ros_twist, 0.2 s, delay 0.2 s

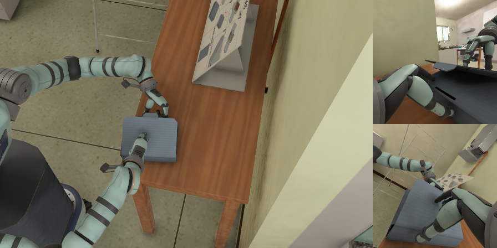R 530 205 864, -15 43 -89, 21 89 40, 57, tips 12 -10 103, 13 81 106, 6 37 62. L 554 316 838, 8 -73 -68, -94 17 -29, 51, tips 15 7 103, 10 -76 106, 5 -36 63. Base. Camera 820 -365 2205, -11 45 -89, 97 24 1

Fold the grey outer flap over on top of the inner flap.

right_twist: {linear: {x: -0.007, y: 0.012, z: -0.026}, angular: {x: 0.01, y: 0.01, z: -0.14}}
right_gripper: {position: 0.056}
right_thumb: {thumb_x: 0.000, thumb_y: 0.000, thumb_z: 0.000}
right_index: {index_x: 0.000, index_y: 0.000, index_z: 0.000}
right_middle: {middle_x: 0.000, middle_y: 0.000, middle_z: 0.000}
left_twist: {linear: {x: 0.006, y: 0.049, z: -0.002}, angular: {x: 0.00, y: 0.16, z: 0.63}}
left_gripper: {position: 0.050}
left_thumb: {thumb_x: 0.005, thumb_y: 0.001, thumb_z: -0.002}
left_index: {index_x: 0.001, index_y: -0.005, index_z: 0.000}
left_middle: {middle_x: 0.000, middle_y: 0.000, middle_z: 0.000}
cmd_vel: {linear: {x: 0.000, y: 0.000}, angular: {z: 0.00}}
